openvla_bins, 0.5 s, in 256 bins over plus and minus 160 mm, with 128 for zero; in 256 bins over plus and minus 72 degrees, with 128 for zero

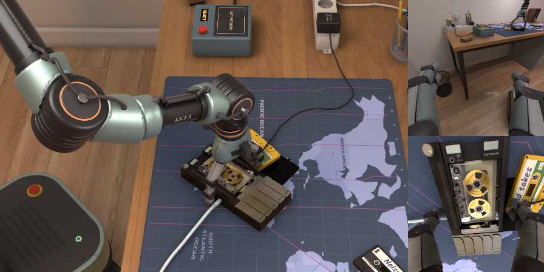R 59 87 1402, 5 66 75, 70 -56 45, 121, tips 0 -69 145, 12 69 146, -12 69 146. L -429 -528 1912, 85 50 -12, -49 69 -53, 126, tips 0 75 145, 12 -74 147, -12 -74 147. Camera 1137, -4 -66 -75

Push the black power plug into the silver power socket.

127 128 129 127 126 128 243 128 128 128 128 128 128 128 128 128 128 128 128 128 128 128 255 128 128 128 128 128 128 128 128 128
